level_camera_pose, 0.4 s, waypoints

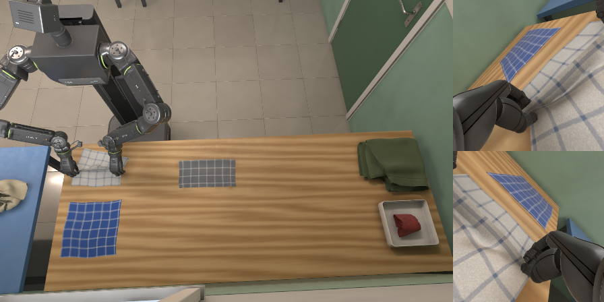R -773 1425 477, 0 100 0, 7 0 -100, 0, tips 13 38 102, 17 48 105, 4 49 104, -11 45 102, -23 47 92. L -560 1425 480, 0 100 0, 7 0 100, 0, tips 15 -35 103, 18 -48 105, 3 -48 105, -11 -43 102, -23 -45 92. Base. Camera 2217, 0 92 38, 100 0 0
R307856369500600500507500400000t500500500i500500500m500500500r500500500l500500500 L360856370500600500507500600000t500500500i500500500m500500500r500500500l500500500 B500500500

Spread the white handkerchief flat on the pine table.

R306855369500600501507501400000t501514494i500489496m500496499l500499500 L360855370500600501507499600000t500486494i499510496m501504498
